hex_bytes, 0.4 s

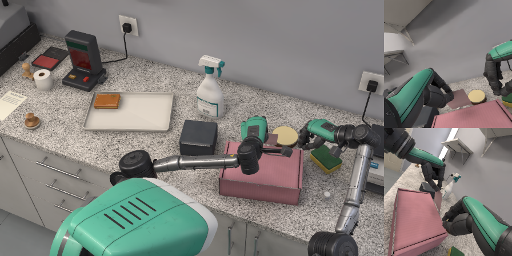R 296 1115 992, -34 92 18, -58 -36 73, 0, tips 15 41 124, 21 51 126, 4 50 125, -12 51 122, -28 53 109. L 178 1084 1021, 29 80 53, 0 55 -83, 0, tips 15 -39 124, 17 -50 125, 6 -45 63, -10 -43 56, -22 -42 51. Base. Camera 1295, -3 72 70, 100 5 0

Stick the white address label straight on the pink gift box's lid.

800800800800800800FFF8008008008008008008008008008008008008008008007B693D854800800800FFF8167F47F6800800800800800800800800800800800800800800800
